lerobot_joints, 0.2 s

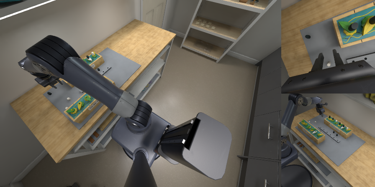R joints -12 51 59 0 56 15, 672 136 114, 24 5 -97, -4 -100 -6, 33. Torso joints 528. Base. Camera -21 101 674, 27 -39 -88, -82 -57 0
{"j1.pos": -12.5, "j2.pos": 51.3, "j3.pos": 58.6, "j4.pos": -0.1, "j5.pos": 55.9, "j6.pos": 15.0, "grip.pos": 30, "t1.pos": 527.7, "forward.pos": 0.0, "left.pos": 0.0, "turn_left.pos": 0.0}

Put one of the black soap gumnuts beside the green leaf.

{"j1.pos": -15.2, "j2.pos": 59.3, "j3.pos": 47.7, "j4.pos": -0.8, "j5.pos": 55.4, "j6.pos": 10.3, "grip.pos": 30, "t1.pos": 527.7, "forward.pos": -0.1, "left.pos": 0.0, "turn_left.pos": 0.0}
